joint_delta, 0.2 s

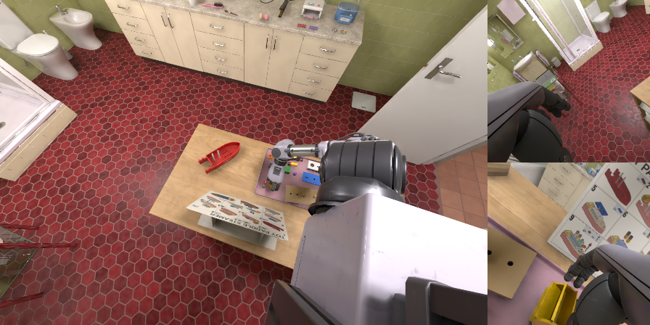R joints -34 41 92 82 -65 -112, 122 -405 62, 0 0 -100, -5 100 0, 68, tips 15 5 125, 24 89 126, 5 89 125, -11 40 66, -27 38 60. L joints 55 94 140 -73 98 -129, 242 294 698, 0 0 -100, -100 0 0, 96, tips 15 12 123, 26 -105 124, 5 -106 125, -16 -106 122, -40 -102 103. Torso joints 789. Base. Head -69 65. Camera 181 -56 980, 15 -39 -91, -94 -35 0

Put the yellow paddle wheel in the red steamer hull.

R508491488493496493501t500500500i500499500m500500500r500500500l500499500 B500500500 E500500
